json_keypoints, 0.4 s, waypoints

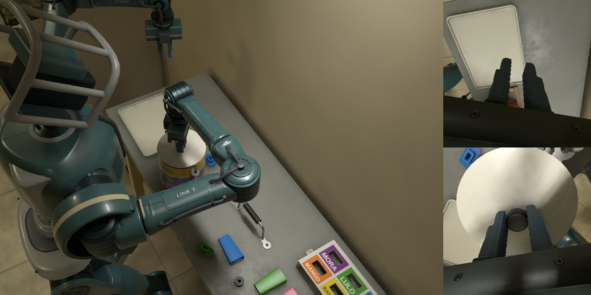R 338 53 187, 0 0 -100, -59 -80 0, 25. L 420 380 247, 0 0 -100, 95 -31 0, 16. Base. Camera 63 -684 1214, 29 53 -80, 90 -44 4
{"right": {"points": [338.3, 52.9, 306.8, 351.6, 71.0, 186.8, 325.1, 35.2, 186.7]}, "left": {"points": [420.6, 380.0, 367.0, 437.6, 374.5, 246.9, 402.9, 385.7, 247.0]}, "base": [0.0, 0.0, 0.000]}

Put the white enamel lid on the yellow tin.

{"right": {"points": [338.1, 52.8, 301.2, 344.3, 61.1, 181.3, 332.4, 45.0, 181.2]}, "left": {"points": [420.4, 380.0, 367.2, 437.3, 374.5, 247.1, 402.7, 385.6, 247.2]}}
